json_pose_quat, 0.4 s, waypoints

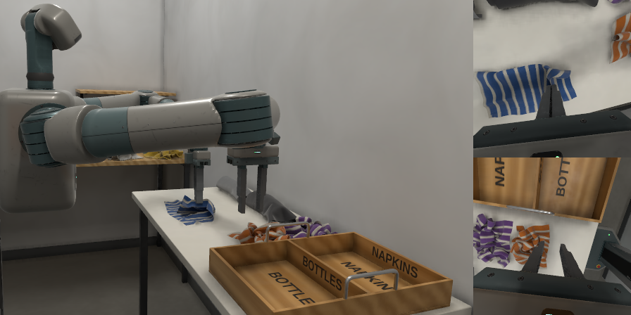R 554 -227 128, 0 0 -100, -100 0 0, 41. L 533 135 60, -1 -12 -99, -5 -99 12, 2. Base. Camera 47 -1274 445, 40 90 -16, 92 -40 4
{"right": {"position": [0.554, -0.227, 0.128], "rotation": [0.001, -0.708, 0.706, 0.001], "gripper": 0.041}, "left": {"position": [0.533, 0.135, 0.060], "rotation": [0.061, 0.998, -0.027, -0.004], "gripper": 0.002}, "base": [0.000, 0.000, 0.000]}

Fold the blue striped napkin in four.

{"left": {"position": [0.529, 0.119, 0.033], "rotation": [0.020, 0.999, -0.027, -0.001], "gripper": 0.000}}
